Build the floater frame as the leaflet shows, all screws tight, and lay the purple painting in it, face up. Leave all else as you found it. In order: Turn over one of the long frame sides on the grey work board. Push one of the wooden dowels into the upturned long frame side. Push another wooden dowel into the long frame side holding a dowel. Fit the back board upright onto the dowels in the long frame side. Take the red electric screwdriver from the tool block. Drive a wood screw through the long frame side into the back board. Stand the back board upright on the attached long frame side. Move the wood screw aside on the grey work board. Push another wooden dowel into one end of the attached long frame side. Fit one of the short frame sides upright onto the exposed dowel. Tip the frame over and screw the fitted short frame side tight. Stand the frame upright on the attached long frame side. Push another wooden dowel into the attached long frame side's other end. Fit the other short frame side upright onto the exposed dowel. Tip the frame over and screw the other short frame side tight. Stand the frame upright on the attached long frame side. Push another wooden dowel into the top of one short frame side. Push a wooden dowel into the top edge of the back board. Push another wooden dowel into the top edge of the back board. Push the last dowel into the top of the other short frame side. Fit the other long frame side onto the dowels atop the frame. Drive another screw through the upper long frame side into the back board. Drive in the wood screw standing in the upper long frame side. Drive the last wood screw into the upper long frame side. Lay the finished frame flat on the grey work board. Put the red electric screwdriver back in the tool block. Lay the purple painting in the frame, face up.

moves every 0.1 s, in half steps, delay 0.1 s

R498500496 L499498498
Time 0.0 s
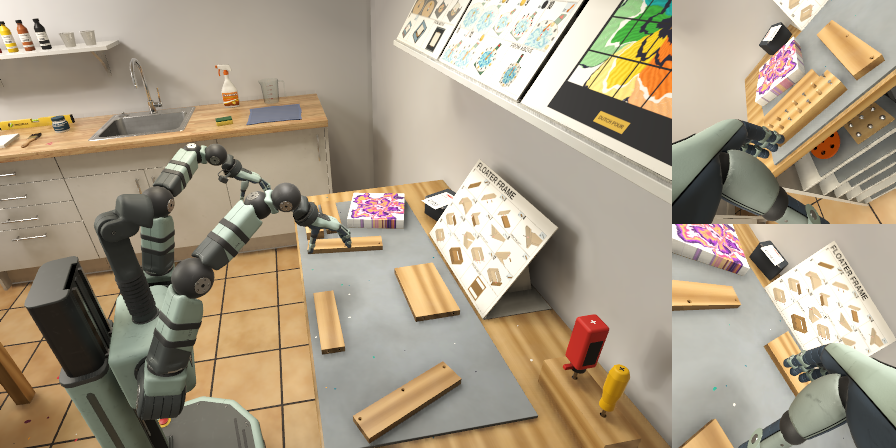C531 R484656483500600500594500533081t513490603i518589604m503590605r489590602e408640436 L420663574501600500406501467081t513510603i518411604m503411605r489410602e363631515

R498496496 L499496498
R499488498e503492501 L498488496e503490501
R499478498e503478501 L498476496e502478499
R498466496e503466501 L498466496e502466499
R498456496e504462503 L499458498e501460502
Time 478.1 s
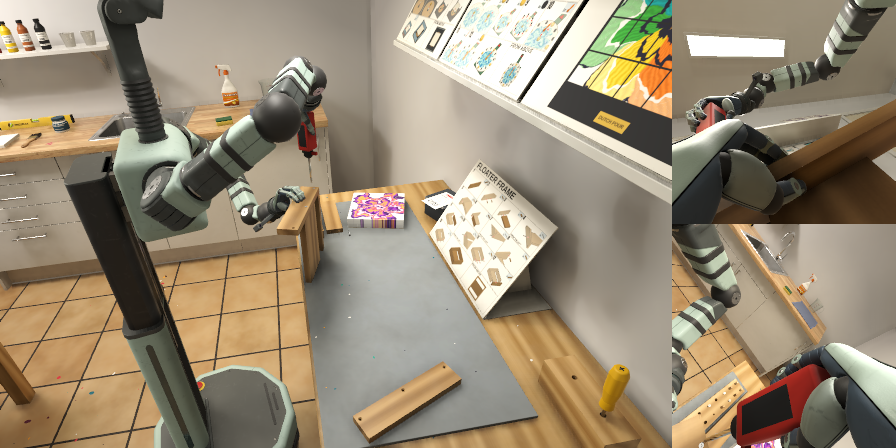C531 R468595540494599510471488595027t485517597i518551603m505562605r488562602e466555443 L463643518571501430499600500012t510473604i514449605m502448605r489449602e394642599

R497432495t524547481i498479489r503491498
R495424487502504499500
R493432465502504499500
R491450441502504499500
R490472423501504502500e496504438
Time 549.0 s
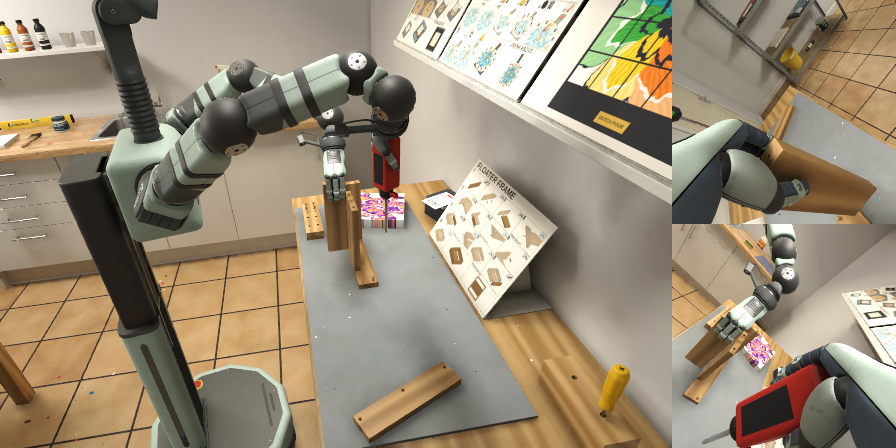C531 R515582446498599514504486599025t483518597i518551603m506561605r488561602e450549417 L491624491501600499494501600013t513476604i518450605m503450605r490451602e432559555

L563562491
L562564505499502498500
L551554511i500508497m500502499
L536538508
L516518505
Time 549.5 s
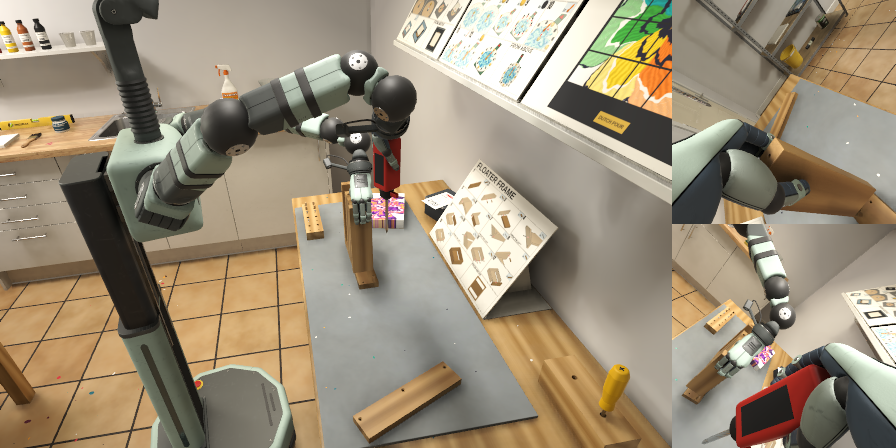C531 R516582446498599514504486599025t483518597i518551603m506561605r488561602e450549417 L507639487500600498496502600013t513476604i518450605m503450605r490451602e440581540

hold
hold
hold
L493496504
hold
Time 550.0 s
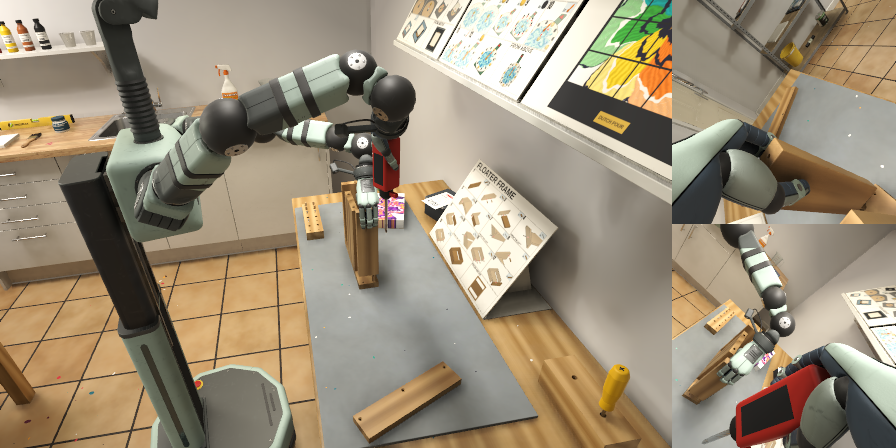C531 R515582446498599514504486599025t483518597i518551603m506561605r488561602e450549417 L510642487501600498496502600013t513476604i518449605m503450605r490451602e441588536

L493498504 B500500499
L492498511 B500500497
L492496518500498500500 B500500493
L491496525499494498500 B500500489
L492496532499494498500 B500500486
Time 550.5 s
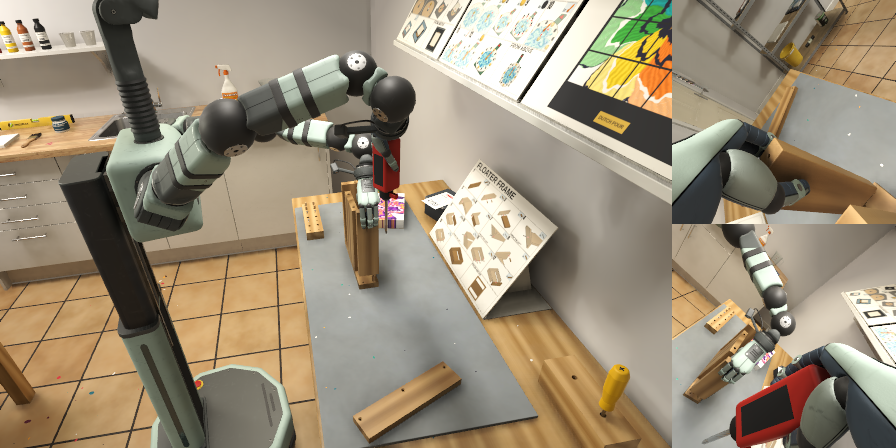C531 R515582445498599514505486599025t483518597i518551603m506561605r488561602e449549416 L510642487501600498496502600013t513476604i518449605m503450605r490451602e441587537

L491496539500492500500 B500500483
L492496541500492500500 B500500480
L492496545500492500500 B500500479
L493496547500492500500 B500500478
L494498548500490500500 B500500478
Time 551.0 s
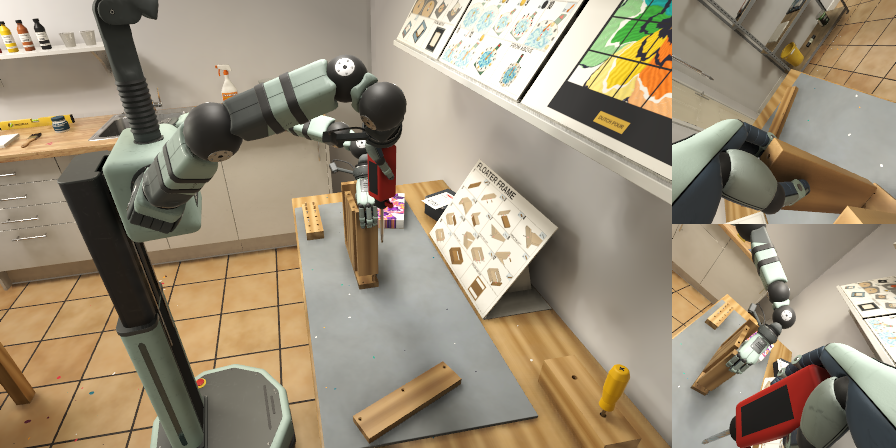C531 R512582435499599514512486598025t483518597i518551603m506561605r488561602e444549411 L510642488501600498496502600013t513476604i518449605m503450605r490451602e444580542

L496498548500490500500 B500500477
L495498546500492500500 B500500478
L494496540500492500500 B500500480
L494496535500492500500 B500500483
L494496531 B500500486
